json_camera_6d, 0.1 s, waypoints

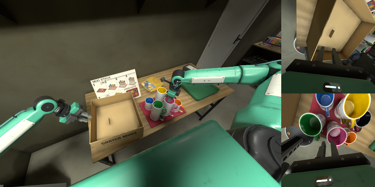R 215 45 695, -1 66 75, 52 -64 57, 17. L -323 151 571, 46 49 74, 73 -68 0, 26. Base. Head -22 48. Camera 798, 0 -67 -75
{"right": {"position": [0.215, 0.045, 0.695], "rotation": [-0.856, -0.391, 0.338, 0.517, -0.641, 0.568], "gripper": 0.017}, "left": {"position": [-0.323, 0.151, 0.571], "rotation": [-0.505, -0.542, 0.671, 0.729, -0.684, -0.004], "gripper": 0.026}, "base": [0.000, 0.000, 0.000], "head": [-0.383, 0.838]}

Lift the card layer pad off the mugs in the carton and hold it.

{"right": {"position": [0.214, 0.045, 0.695], "rotation": [-0.855, -0.393, 0.339, 0.519, -0.643, 0.564], "gripper": 0.017}, "left": {"position": [-0.257, 0.111, 0.582], "rotation": [-0.380, -0.617, 0.689, 0.872, -0.488, 0.043], "gripper": 0.026}, "base": [0.000, 0.000, 0.001], "head": [-0.380, 0.838]}
